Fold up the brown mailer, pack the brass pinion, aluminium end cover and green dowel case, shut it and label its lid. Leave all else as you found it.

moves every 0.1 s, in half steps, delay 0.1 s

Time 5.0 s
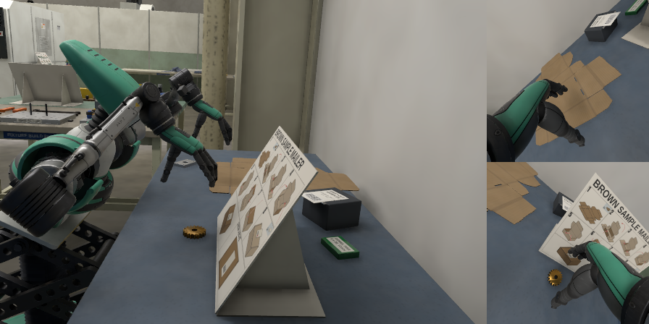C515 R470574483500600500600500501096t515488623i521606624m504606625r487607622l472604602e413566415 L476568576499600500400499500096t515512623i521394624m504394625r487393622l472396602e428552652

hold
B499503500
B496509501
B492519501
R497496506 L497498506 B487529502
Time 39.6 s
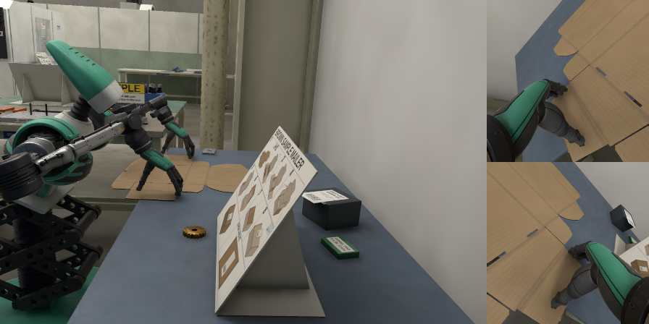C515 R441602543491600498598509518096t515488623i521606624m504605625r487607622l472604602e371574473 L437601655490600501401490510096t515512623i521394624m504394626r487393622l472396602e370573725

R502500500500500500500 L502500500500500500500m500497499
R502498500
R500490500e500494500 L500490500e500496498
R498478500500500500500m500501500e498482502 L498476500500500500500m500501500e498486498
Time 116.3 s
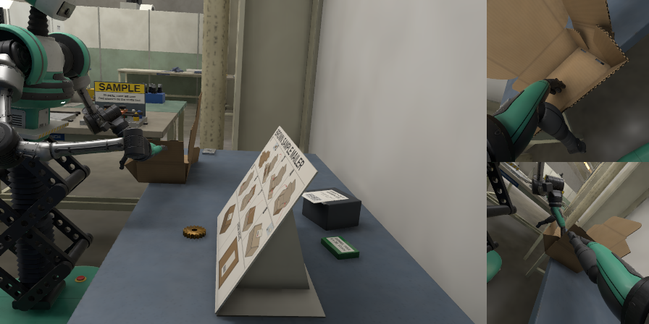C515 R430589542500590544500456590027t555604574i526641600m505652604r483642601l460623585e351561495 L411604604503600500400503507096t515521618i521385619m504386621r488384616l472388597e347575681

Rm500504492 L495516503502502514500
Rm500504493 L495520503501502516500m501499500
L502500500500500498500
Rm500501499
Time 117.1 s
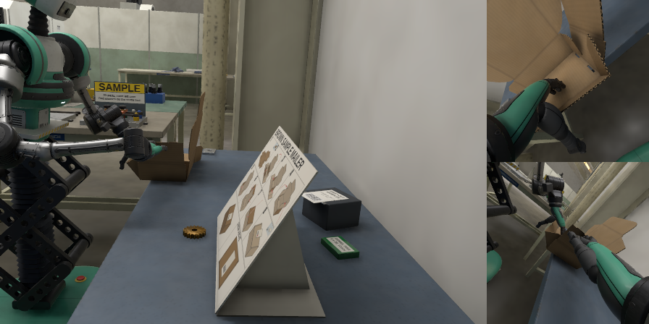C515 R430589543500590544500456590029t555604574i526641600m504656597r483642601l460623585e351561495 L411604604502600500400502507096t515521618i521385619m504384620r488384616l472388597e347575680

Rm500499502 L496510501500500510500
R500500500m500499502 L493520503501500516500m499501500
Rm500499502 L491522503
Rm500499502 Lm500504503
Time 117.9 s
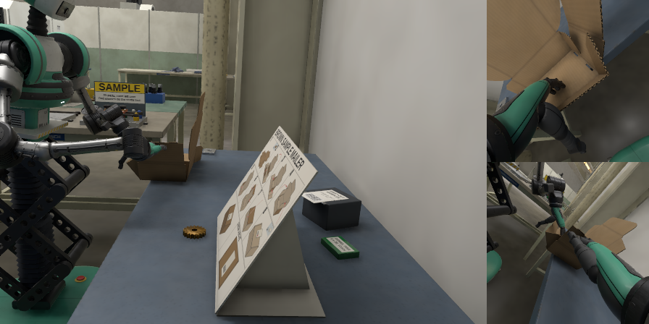C515 R429589543501590544500456590028t555604574i526641600m504654601r483642601l460623585e351561495 L410604604499600499400499507096t515521618i521385618m504381617r488384616l472388597e347576680

Rt502498501i500498501r500501499 Lm500510506
Rt518483510i499491508m500495505r500500499
Rt522455528i497480516m500486512r501490508l502498503 Lm500511506
Rt504426543i496477516m499467520r503481514l505492509
Rt462410541i496477513m499465516r504471516l509486514 Lm500512505
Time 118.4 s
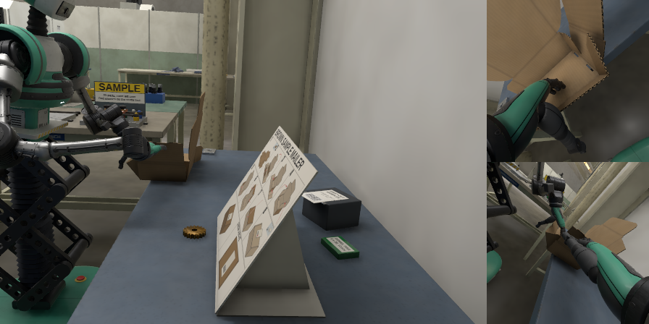C515 R429589543501590544500456590035t571589584i525629611m505648607r483639605l460622585e351561495 L410604604500600499400500507096t515521618i521386619m504381619r488384616l472388597e347576680

Rt445429525m500476510r503476511l509485514 Li500499500m500513505
Rt453458508m500482504l507489509
Rt475478497i500498501m500491502r501494502 Lm500514506
Rt489489497
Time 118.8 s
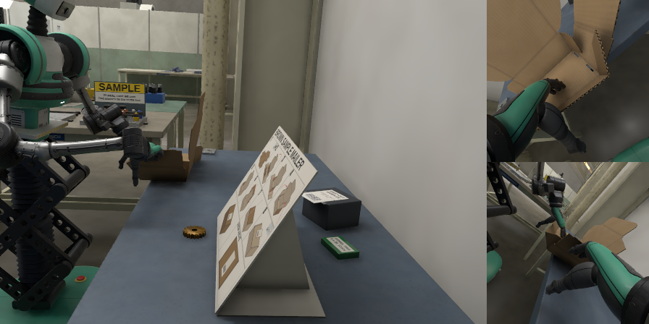C515 R429589543501590544500456590096t523496626i521606624m504609625r487609621l471606601e351561495 L410604604500600499400500507096t515521618i521385619m504382619r488384616l472388597e347576680

hold
L495524503m501515505
Re501508508
Rt499500500e504522525
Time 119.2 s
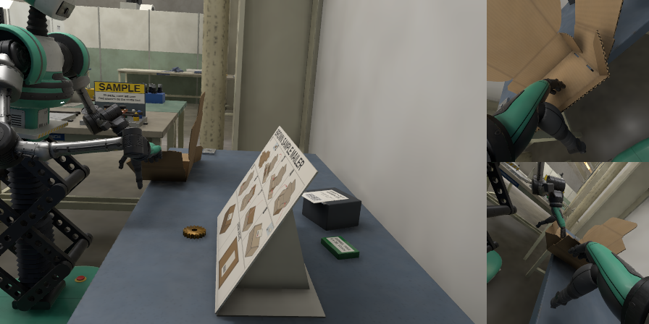C515 R429589543501590544500456590096t516488623i521606624m504606625r488607622l473601604e351561495 L410603604500600499400500507096t515521618i521385619m504382620r488384616l472388597e347576680

Re505534543 Lm500516505
Re508538552
Re509536554
Re509526542 Lm500516504
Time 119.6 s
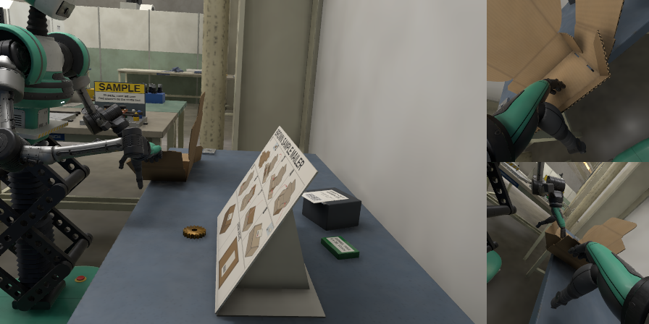C515 R429589542501590544500456590096t515488623i521606624m504606625r488607622l473601604e352567502 L411603604500600499400500507096t515521618i521385619m504383620r488384616l472388597e347575680

Lm500517504
hold
hold
L493520505i500501500m500515504
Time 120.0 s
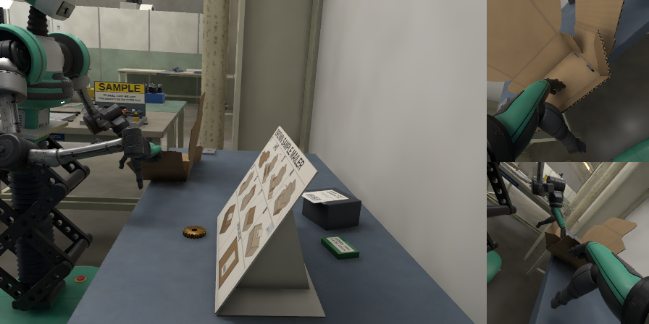C515 R429589542501590544500456590096t515488623i521606624m504606625r488607622l473601604e353570507 L411604604500600499400500507096t515521618i521385619m504384619r488384616l472388597e347575680

L495500519503502517500m500508503
L498482536503504519500m500509503
L501482553503504519500
L503496557502504514500m499502501
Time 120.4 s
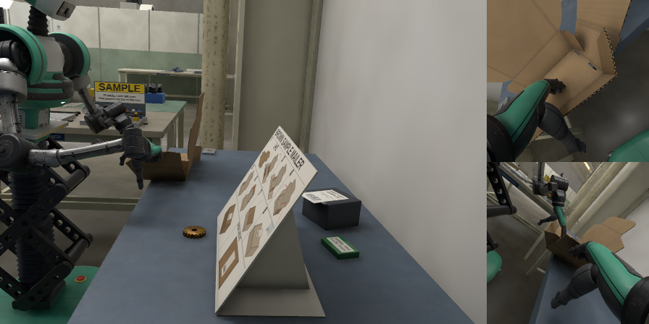C515 R429589542500590544500456590096t515488623i521606624m504606625r488607622l473601604e353570507 L410601610493600501401493509096t515521618i521386619m504391622r488384616l472388597e348574684

L500520538m500495499
L497538516m500494498
L495540505m499494499
Lm498493500
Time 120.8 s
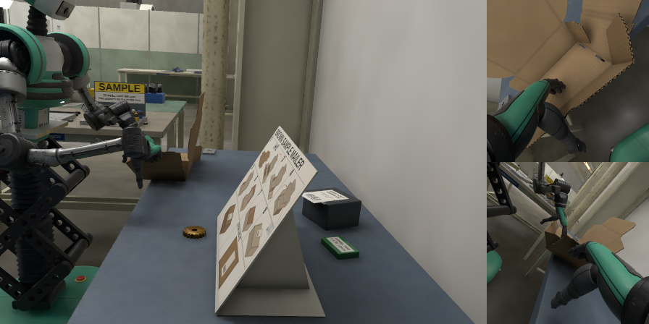C515 R429588542501590544500456590096t515488623i521606624m504606625r488607622l473601604e353570507 L410603614494600501401494511096t515521618i521386619m505389618r488384616l472388597e345572688

Lm498494502
Lm498494502
Lm498493503
R509500506503504507500r500499500 Lm498492503
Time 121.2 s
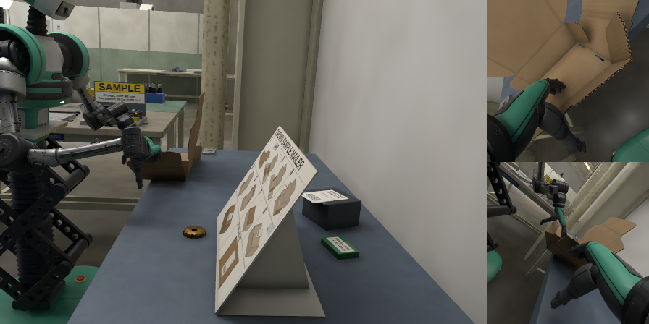C515 R429589542501590544500456590096t515488623i521606624m504606625r488607622l473601604e353570507 L410603614495600501401495511096t515521618i521386619m505389618r488384616l472388597e345572688

R520500513509512518500 Lm498491503
R527500519514520525500 Lm498490502
R531502521517522529500
R531504519517522529500 Lm497489501
